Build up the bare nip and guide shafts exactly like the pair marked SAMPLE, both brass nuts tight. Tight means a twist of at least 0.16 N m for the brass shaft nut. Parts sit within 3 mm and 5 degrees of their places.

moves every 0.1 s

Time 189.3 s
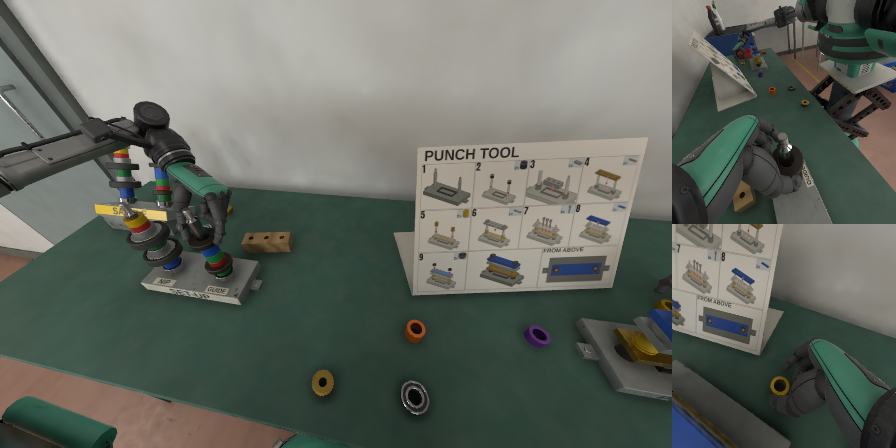C543 R659604299450587501501500600025t515519625i515574625m506544574r490540566l478539560e624547221 L435573322491587451402500518033t516488624i515425625m506455563r490457555l478458551e386532276 E513533

R500513500t500506500i500495500 L506493528500499500500t500501500i500499500
Rt500505500i500495500 L510493539500494500500t499501500i500499500
R500503501t500505500i500495500 L511498542500489500500t499504500i500493500m500501503r500501502l500501501
Rt500506500i500495500 L506506539500484500500t499503500i500492500m500501506r500502506l501503503
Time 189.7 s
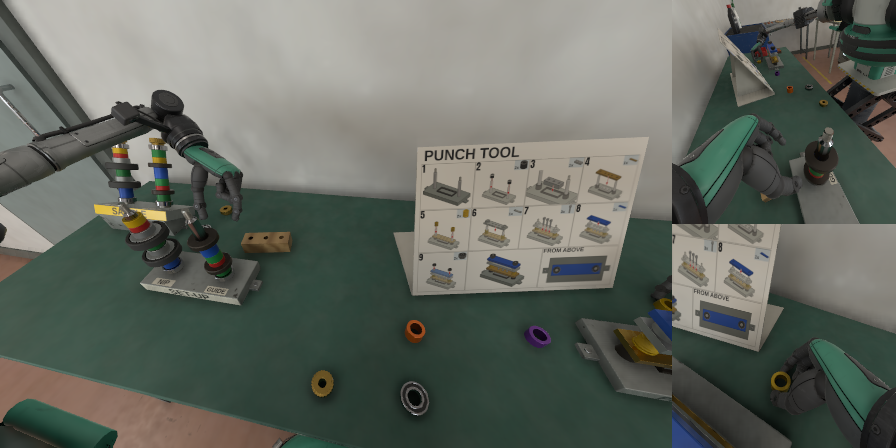C543 R659607299450587501501500600016t515525625i515569626m507544574r490540566l478539560e624548221 L439571338497586450400500508038t516491625i515420626m506455564r490458557l478459551e394532286 E513533

Rt500504499i500497499 L500515537500482500500t499501500r500501504l501502505
Rt500510497i501490497m500500498r500500498l501501498 L493525538500481500500m500500506r500501503e517505515
Rt501516495i502484495m500500497r500500497 L488531539501482500500m500500505r500501505l500500502
Rt502518495i503483495m500500497r500500497l501500497 L488526534501481501500m500501505l500499503
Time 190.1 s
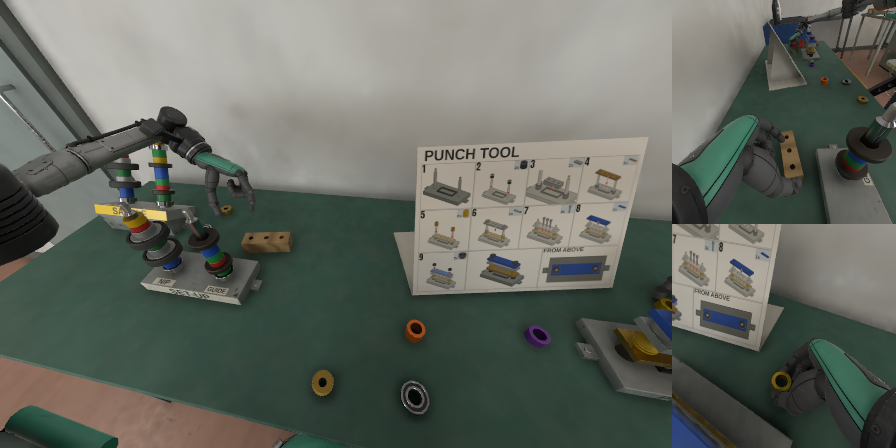C543 R659607299450587500501500600014t515527624i515568625m507544572r490540564l479540558e624548222 L437582353510586451402500481040t515491625i515416625m506456572r490460563l478461556e402534293 E513533

R500497500m500500497r500500497l500500497 L491519526500481501500r500500504
R499484500m500500497r500500497 L493510519501481500500l500500502
R498473501t501514496i501486496m500500497r500500497l500500498 L495505514501482500500
R498479501t501509498i500491498m500500497r500500497l501501498 L496502507501488500500l500500501
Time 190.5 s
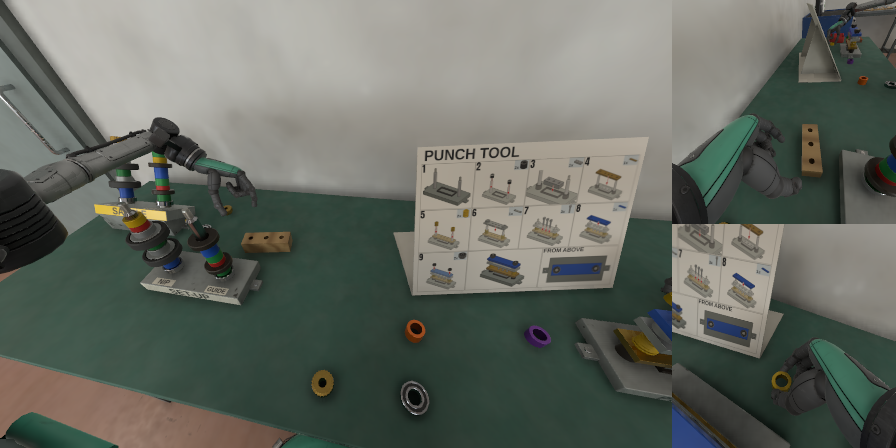C543 R658602299450587501501500600014t515527624i516568625m507544568r490540561l479540555e624546219 L435586361521586454409500459040t515491625i515416625m506457574r490460566l478460558e402537293 E513533

R499492500t501507499i500493499m500500497l501501498 Ll501500501
Rm500500497r500501498l500501498
R500500500t501508498m500500497r500501498
Rm500501498l500501499
